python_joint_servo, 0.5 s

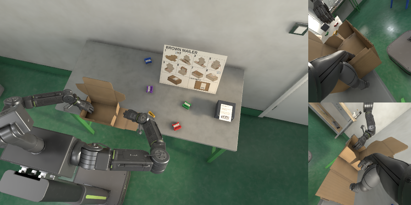R joints 27 72 -59 105 121 -36 -87, 401 -243 883, 18 20 -96, 17 96 23, 50, tips 12 7 104, 18 70 105, 4 70 105, -11 71 102, -23 72 92. L joints 47 40 -82 94 75 -50 -42, 412 95 799, -1 14 -99, -1 99 14, 50, tips 12 -7 105, 18 -70 105, 3 -71 105, -10 -72 102, -23 -74 92. Torso joints 801. Base. Camera -38 -548 2237, 39 12 -91, 24 -97 -3
right.servo_j([0.465, 1.265, -1.033, 1.839, 2.109, -0.622, -1.524])
right.gripper.move(0.050)
right.move_thumb(0.012, 0.007, 0.104)
right.move_index(0.018, 0.070, 0.105)
right.move_middle(0.004, 0.070, 0.105)
right.move_ring(-0.011, 0.071, 0.102)
right.move_little(-0.023, 0.072, 0.092)
left.servo_j([0.814, 0.691, -1.431, 1.637, 1.312, -0.867, -0.733])
left.gripper.move(0.050)
left.move_thumb(0.012, -0.007, 0.105)
left.move_index(0.018, -0.070, 0.105)
left.move_middle(0.003, -0.071, 0.105)
left.move_ring(-0.010, -0.072, 0.102)
left.move_little(-0.023, -0.074, 0.092)
torso.move(0.801)
base.move(0.000, 0.000, 0.000)

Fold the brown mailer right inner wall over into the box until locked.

right.servo_j([0.202, 1.113, -0.837, 1.390, 2.617, -1.045, -2.097])
right.move_thumb(0.012, 0.008, 0.104)
right.move_index(0.018, 0.071, 0.105)
left.servo_j([0.813, 0.675, -1.442, 1.616, 1.290, -0.873, -0.720])
left.gripper.move(0.054)
left.move_thumb(0.013, -0.008, 0.105)
left.move_index(0.017, -0.073, 0.105)
left.move_middle(0.003, -0.076, 0.107)
left.move_ring(-0.011, -0.072, 0.102)
